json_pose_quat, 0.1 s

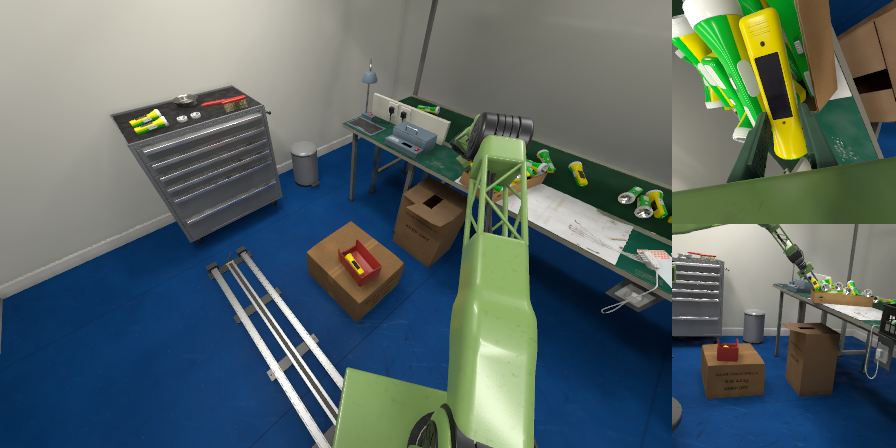R 1236 -224 867, 48 -50 -73, -36 64 -67, 35. Base. Camera 17 212 1597, 67 15 -73, 22 -98 0
{"arm": {"position": [1.236, -0.224, 0.867], "rotation": [0.170, -0.264, 0.891, -0.328], "gripper": 0.035}, "base": [0.000, 0.000, 0.000]}

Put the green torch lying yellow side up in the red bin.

{"arm": {"position": [1.231, -0.217, 0.889], "rotation": [0.167, -0.265, 0.892, -0.326], "gripper": 0.024}}
